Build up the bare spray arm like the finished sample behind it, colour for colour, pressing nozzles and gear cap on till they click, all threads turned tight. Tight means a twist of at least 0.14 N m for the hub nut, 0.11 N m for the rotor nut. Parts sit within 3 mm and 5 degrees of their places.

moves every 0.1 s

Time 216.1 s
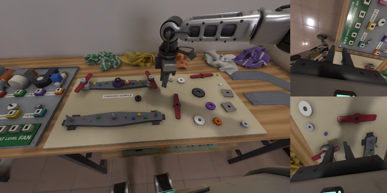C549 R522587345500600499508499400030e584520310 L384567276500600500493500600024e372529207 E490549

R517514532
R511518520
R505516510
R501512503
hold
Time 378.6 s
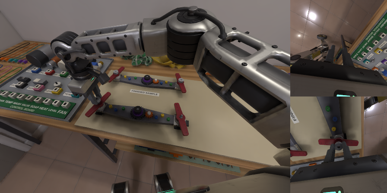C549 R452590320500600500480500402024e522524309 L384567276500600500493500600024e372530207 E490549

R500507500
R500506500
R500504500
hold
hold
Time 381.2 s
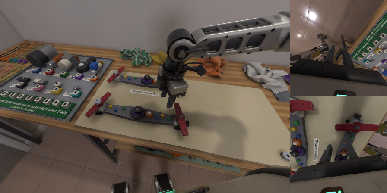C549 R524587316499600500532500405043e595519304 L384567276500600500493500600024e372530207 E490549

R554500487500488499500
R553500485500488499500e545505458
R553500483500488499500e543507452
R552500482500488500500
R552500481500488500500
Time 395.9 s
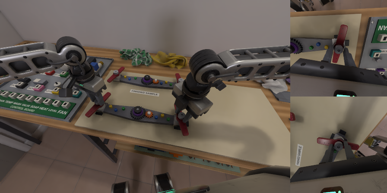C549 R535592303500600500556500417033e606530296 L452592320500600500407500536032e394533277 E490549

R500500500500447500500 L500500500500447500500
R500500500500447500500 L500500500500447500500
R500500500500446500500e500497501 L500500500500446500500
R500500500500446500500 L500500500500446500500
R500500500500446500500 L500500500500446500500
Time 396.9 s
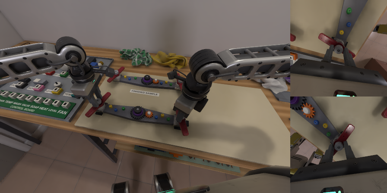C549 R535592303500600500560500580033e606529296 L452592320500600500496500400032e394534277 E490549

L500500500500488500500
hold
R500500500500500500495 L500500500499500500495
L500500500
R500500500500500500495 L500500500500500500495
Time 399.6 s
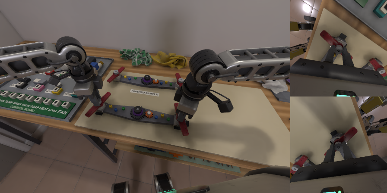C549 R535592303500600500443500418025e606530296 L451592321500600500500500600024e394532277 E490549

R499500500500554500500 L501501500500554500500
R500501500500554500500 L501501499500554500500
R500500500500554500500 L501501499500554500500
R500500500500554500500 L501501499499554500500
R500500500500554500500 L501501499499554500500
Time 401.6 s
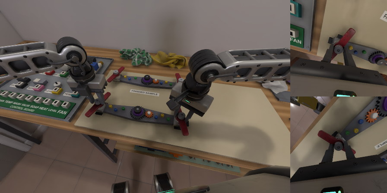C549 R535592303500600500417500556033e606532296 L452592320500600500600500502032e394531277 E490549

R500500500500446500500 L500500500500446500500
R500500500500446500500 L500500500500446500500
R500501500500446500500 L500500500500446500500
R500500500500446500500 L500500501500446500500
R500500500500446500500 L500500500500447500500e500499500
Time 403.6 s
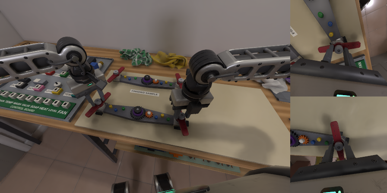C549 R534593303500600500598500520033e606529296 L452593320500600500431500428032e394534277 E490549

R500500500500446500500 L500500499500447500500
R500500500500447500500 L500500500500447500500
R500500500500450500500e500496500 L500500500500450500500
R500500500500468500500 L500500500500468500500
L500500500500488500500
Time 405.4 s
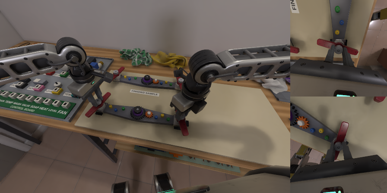C549 R535593303500600500589500546023e606529296 L452593320500600500453500412025e394535277 E490549

R500500500500554500500 L500500500500554500500
R500500499500554500500 L500500500500554500500
R500500499500553500500e501500500 L500500500501554500500
R500500499500553500500 L500500500501554500500
R500500500500554500500 L500500500500553500500
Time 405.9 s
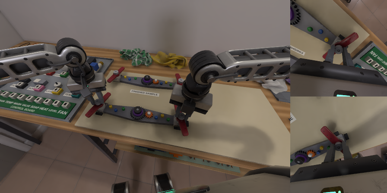C549 R535593303500600500587500451023e606530296 L451593320500600500400500490025e394534277 E490549

R499500500500554500500 L500500501500553500500e502496502
R499500500500554500500e498499502 L500500500500554500500
R499500500500554500500 L501500500500554500500
R499500500500553500500 L501500500500554500500
R499500500500553500500 L501500500500554500500
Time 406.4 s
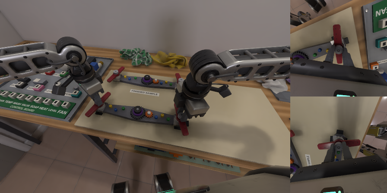C549 R535593303500600500508500400023e606530296 L451593320500600500436500577025e394533277 E490549

R499500500500554500500 L501500500500554500500
R499500500500554500500e499499501 L501500500500554500500
R499500500500554500500 L501500499500554500500
R499500501500554500500 L501500499500554499500e500497500
R499500501500554500500 L501500499500554499500
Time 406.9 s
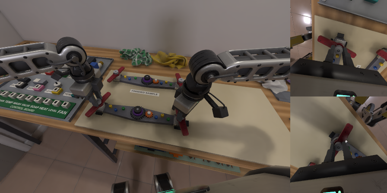C549 R535593303500600500421500438023e606531296 L451593320500600500529500596025e394532277 E490549

R499500501500553500500 L501500500500554500500
R499500500500553500500 L501500500500554500500
R500500500500554500500e500499500 L501500500500553500500
R500500500500554500500 L501500499500553500500
R500500500500554500500 L501501499500554500500
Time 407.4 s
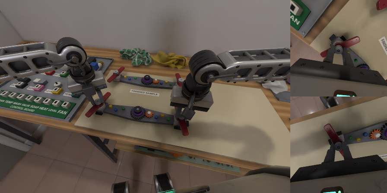C549 R535593303500600500405500531023e606532295 L452593320500600500596500530025e394532277 E490549

R500500500500554500500 L500501500499554500500
R500500500500554500500 L500501500499554500500e502496502
R500500500500554500500 L500501500500554500500
R500500500500550500510e501498500 L500501500500550500510
R500500500500532500509 L500500500500532500508
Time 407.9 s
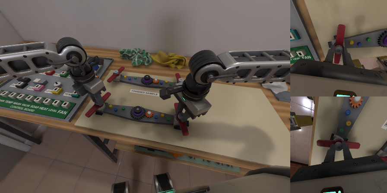C549 R535593303500600500471500596023e606533295 L452593320500600500578500438035e394531277 E490549

L500500500
hold
L500500500500500500500
hold
hold
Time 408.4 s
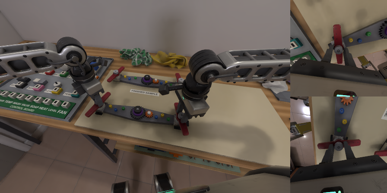C549 R535593303500600500481500598032e606532295 L452593320500600500571500430033e394531277 E490549

hold
R500500500500497500500 L500500500500496500500
R500500500500482500500 L500500500500478500500
R500500500500465500500 L500500500500459500500
R500500500500456500500 L500500500500449500500
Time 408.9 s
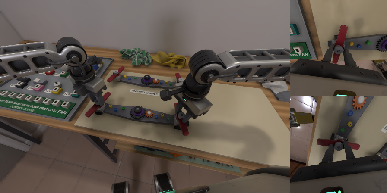C549 R535593303500600500450500586032e606533295 L452593320500600500593500463033e394531277 E490549

R500500500500454500500 L500500500500446500500
R500501500500454500500 L500500500500446500500
R500501500500454500500e500497500 L500500500500446500500e499498500
R500500500500454500500 L499500500500446500500
R500499501500454500500 L500500500500446500500
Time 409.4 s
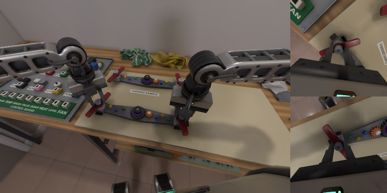C549 R535593303500600500402500520032e606532296 L451593320500600500582500557033e394532277 E490549

R500500500500454500500 L500500500500447500500
R500500500500454500500 L500500500500447500500
R500500500500454500500e499496501 L500500500500446500500
R500500500500454500500 L500500500500446500500e500500500
R500500500500454501500 L500500500500446500500
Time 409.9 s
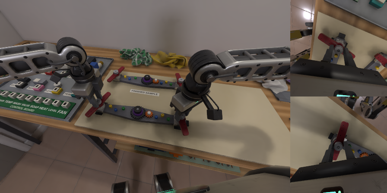C549 R535593303500600500420500440032e606531296 L452593320500600500498500600033e394533277 E490549

R500500500500454501500 L500500500500447500500
R500500500500454500500 L500500500500447500500
R500500500500454500500 L500500500500446500500
R500500500500454500500 L500500500500446500500e501498501
R500500500500454500500 L500500500500446500500
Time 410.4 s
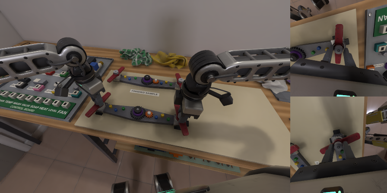C549 R535593303500600500492500400032e606531296 L451593320500600500416500554033e394533277 E490549

R500500500500454500500e500495501 L500500500500446500500
R500500500500454500500 L500500500500447500500
R500500500500454500500 L500500500500447500500
R500500500500454500500 L500500500500446500500
R500500500500455500500 L500500500500446500500
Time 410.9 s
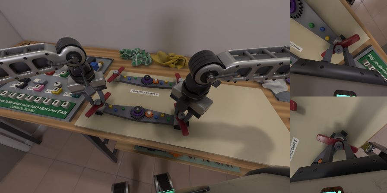C549 R534593303500600500569500428032e606530296 L451593320500600500408500460033e394534277 E490549

R500500500500455500500 L500500500500446500500
R500500500500454500500e500498501 L500500500500447500500
R500500500500454500500 L500500500500447500500
R500500500500454500500 L500500500500446500500e501499501
R500500500500457500500 L500500500500450500500
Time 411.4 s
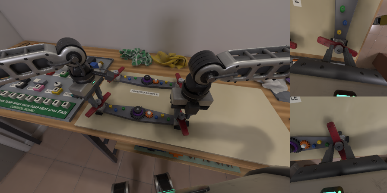C549 R535593303500600500600500502032e606529296 L451593320500600500482500402033e394534277 E490549

R500500500500473500500 L501500500500468500500
R500500500500490500500
hold
R500500500500500500495 L499500500500500500495
hold
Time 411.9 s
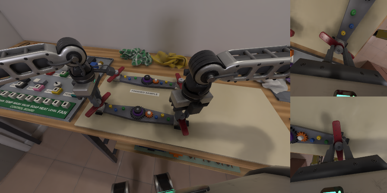C549 R535593303500600500598500519027e606530296 L451593320500600500501500400028e394534277 E490549

R500500500500500500495 L500500500500500500495
hold
R500500500500500500495 L501500500500500500495
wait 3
R500500500500516500500e500497500 L501500500500523500500
R500500500500532500500 L501500500500546500500
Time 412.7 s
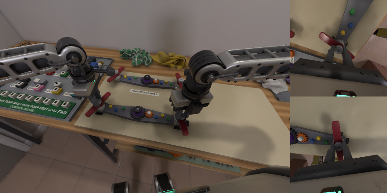C549 R535593303500600500599500510023e606529296 L451593320500600500490500401025e394534277 E490549

R500500500500538500500 L501500500500556500500
R500500500500538500500 L501500500500557500500
R500500500500539500500 L501500500500557500500
R500500500500539500500e501500500 L501500500500557500500
R500500500500539500500 L501500500500557500500
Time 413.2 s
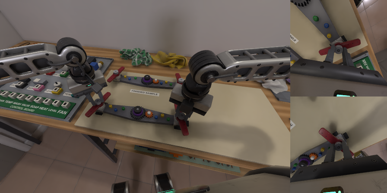C549 R535593303500600500582500443023e606530296 L451593320500600500410500457025e394534277 E490549

R500500500500539500500 L501500500500557500500
R500500500500539500500 L500500500500557500500e501496501
R500500500500539500500 L500500500500557500500
R500500500500539500500 L500500500500557500500
R500499500500539500500e501499500 L500500500500556500500
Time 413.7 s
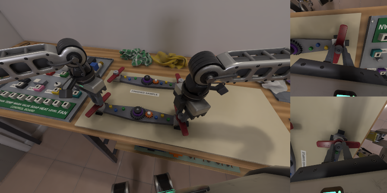C549 R535594303500600500525500403023e606531296 L451593320500600500417500556025e394533277 E490549

R500499500500539500500 L500500500500556500500
R500499500500539500500 L500500500500556500500
R500500500500539500500 L500500500500557500500e501496501
R500500500500538500500 L500500500500557500500
R500499500500538500500 L500500500500556500500
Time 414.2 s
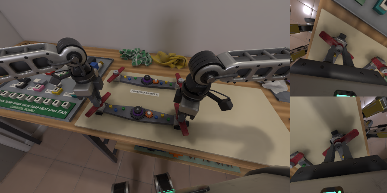C549 R535593303500600500456500410023e606531296 L451593320500600500505500600025e394532277 E490549

R500499500500539500500 L500500500500556500500
R500500500500539500500e500500500 L500500500500556500500
R500500500500539500500 L500500500500556500500
R500499500500539500500 L500500500500557500500
R500499500500539500500 L500500500500557500500e501496501
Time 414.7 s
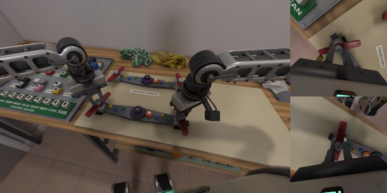C549 R535593303500600500408500460023e606532295 L451593320500600500588500547025e394532277 E490549

R500499500500539500500 L500500500500557500500
R500500500500540500500 L500500500500556500505
R500500500500541500505e500500500 L500501500500556500500
R500500500500538500500 L500500500500554500500
R500500500500524500500 L500500499500535500505
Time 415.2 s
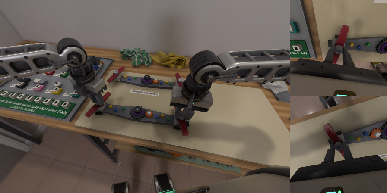C549 R535593303500600500404500529025e606532295 L451593320500600500587500451026e394532277 E490549

R500500500500509500500 L500500500500514500500
R500500500500501500505
L501500500500500500505
hold
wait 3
R500500500500516500500
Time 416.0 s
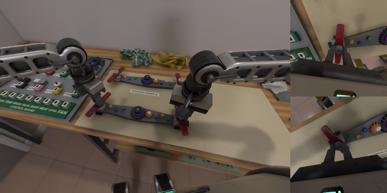C549 R535593303500600500407500537023e606533295 L451593320500600500581500441024e394532277 E490549

R500500500500531500500
R500500500500539500500e498498501
R500500500500540500500
R500500500500540500505
R500500500500537500500
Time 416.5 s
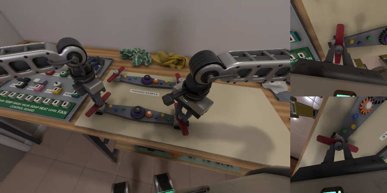C549 R535593303500600500447500585025e606533295 L451593320500600500581500441024e394531277 E490549

R500500500500524500500
R500500500500509500505
hold
R500500500500500500505
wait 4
R500500500500501500513 L501500500500500500512
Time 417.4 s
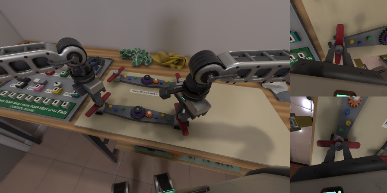C549 R535593303500600500466500594023e606533295 L451593320500600500581500441024e394531277 E490549

hold
hold
hold
R500496500 L499498500
R500490500 L499493500
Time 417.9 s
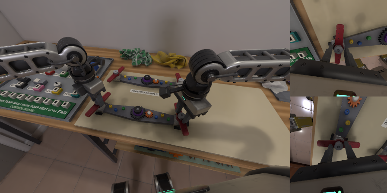C549 R535592303500600500466500594036e606533295 L452592320500600500581500441036e394531277 E490549

R500479500 L500484500
R501467500 L500473500
R506457501500500500540 L496464499500500500540
R514453503500500500540 L490458498500500500540e493480492
R521457504500500500540 L482459497500500500540e489479487
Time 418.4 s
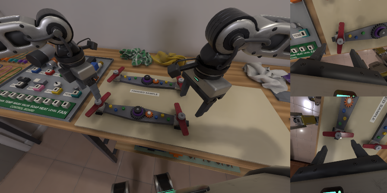C549 R539572304500600501466499594076e609526293 L449575320500600500581500441091e393525276 E490549

R524466504499500500534 L475464495500500500534
R521477503 L472472495
R515486503 L473479495
R509493502 L479486497
L486492498
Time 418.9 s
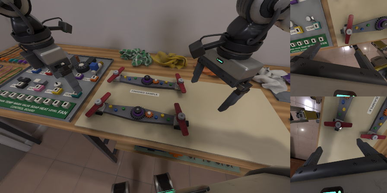C549 R547563305500600500466500594110e615523285 L436564318500600500581500441110e386520267 E490549

L493496499
R500500500 L497498500
hold
L500500500
hold
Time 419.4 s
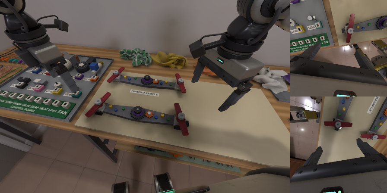C549 R547563305500600500466500594110e615523285 L435563317500600500581500441110e385519266 E490549

hold
hold
hold
hold
hold
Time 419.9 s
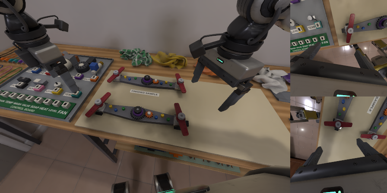C549 R547563305500600500466500594110e615523285 L435563317500600500581500441110e385519266 E490549

done
